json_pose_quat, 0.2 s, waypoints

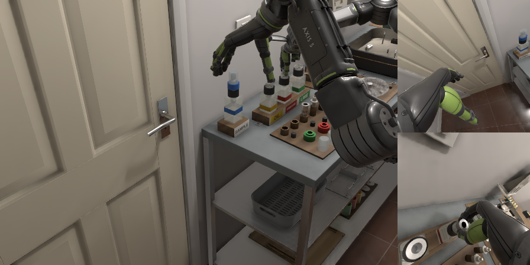R 593 -290 165, 3 -5 -100, 48 -88 6, 15, tips 15 31 124, 24 61 126, 6 60 125, -10 42 56, -22 41 51. L 462 339 442, 0 0 -100, -100 0 0, 96, tips 15 12 123, 21 -106 124, 4 -106 125, -13 -107 122, -28 -104 102. Base. Camera 104 1101 831, 45 -71 -54, -85 -52 -4
{"right": {"position": [0.593, -0.290, 0.165], "rotation": [0.029, 0.969, 0.247, 0.010], "gripper": 0.015, "thumb": [0.015, 0.031, 0.124], "index": [0.024, 0.061, 0.126], "middle": [0.006, 0.060, 0.125], "ring": [-0.010, 0.042, 0.056], "little": [-0.022, 0.041, 0.051]}, "left": {"position": [0.462, 0.339, 0.442], "rotation": [0.002, 0.708, -0.707, 0.000], "gripper": 0.096, "thumb": [0.015, 0.012, 0.123], "index": [0.021, -0.106, 0.124], "middle": [0.004, -0.106, 0.125], "ring": [-0.013, -0.107, 0.122], "little": [-0.028, -0.104, 0.102]}, "base": [0.000, 0.000, 0.000]}

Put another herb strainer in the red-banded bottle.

{"right": {"rotation": [0.027, 0.969, 0.247, 0.009], "gripper": 0.019, "thumb": [0.015, 0.030, 0.124], "index": [0.024, 0.064, 0.126], "middle": [0.006, 0.063, 0.125], "ring": [-0.009, 0.041, 0.057], "little": [-0.021, 0.040, 0.052]}, "left": {"position": [0.463, 0.339, 0.442]}}
